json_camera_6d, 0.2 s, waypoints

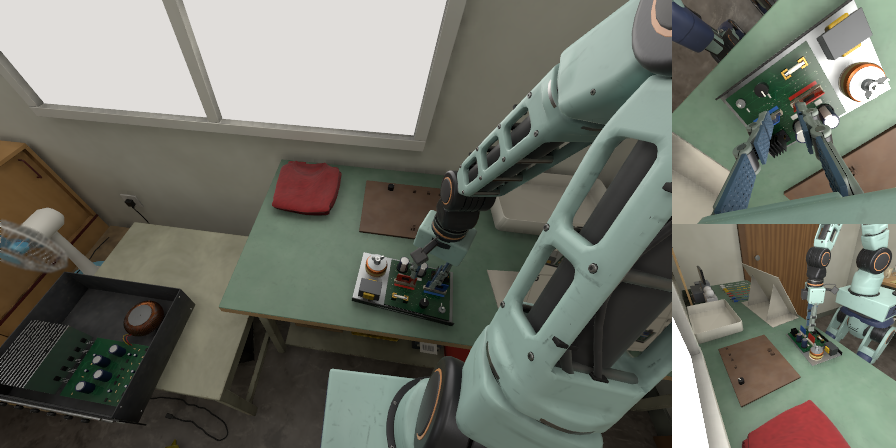R 213 123 677, 1 63 78, -83 -44 36, 35. Base. Camera 696, 0 -63 -78
{"arm": {"position": [0.213, 0.123, 0.677], "rotation": [-0.563, 0.645, -0.517, -0.826, -0.435, 0.357], "gripper": 0.035}, "base": [0.000, 0.000, 0.000]}

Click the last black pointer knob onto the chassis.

{"arm": {"position": [0.210, 0.070, 0.708], "rotation": [-0.541, 0.653, -0.530, -0.841, -0.423, 0.338], "gripper": 0.035}, "base": [0.000, 0.000, 0.000]}
